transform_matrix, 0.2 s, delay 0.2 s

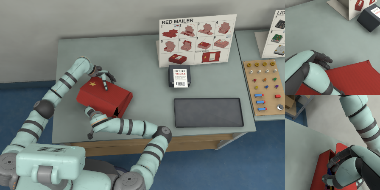R 404 22 146, 16 -4 -99, 62 78 7, 18, tips 13 25 104, 18 53 105, 1 57 106. L 600 -24 99, -59 -57 -58, -78 22 59, 80, tips 9 8 104, 18 -88 104, 1 -80 106. Base. Camera 70 -272 1395, 36 5 -93, 15 -99 1
right matrix: -0.770 0.617 0.160 0.404 0.620 0.784 -0.035 0.022 -0.147 0.072 -0.986 0.146; gripper: 0.018; thumb: 0.013 0.025 0.104; index: 0.018 0.053 0.105; middle: 0.001 0.057 0.106
left matrix: 0.208 -0.780 -0.591 0.600 -0.796 0.216 -0.566 -0.024 0.569 0.588 -0.575 0.099; gripper: 0.080; thumb: 0.009 0.008 0.104; index: 0.018 -0.088 0.104; middle: 0.001 -0.080 0.106
base: 0.000 0.000 0.000

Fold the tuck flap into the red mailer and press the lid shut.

right matrix: -0.764 0.627 0.151 0.402 0.629 0.777 -0.041 0.022 -0.143 0.064 -0.988 0.153; gripper: 0.017; index: 0.018 0.054 0.105; middle: 0.003 0.054 0.105
left matrix: 0.207 -0.781 -0.589 0.600 -0.795 0.217 -0.567 -0.025 0.570 0.585 -0.576 0.098; gripper: 0.081; thumb: 0.010 0.006 0.104; index: 0.018 -0.089 0.104; middle: 0.004 -0.089 0.105
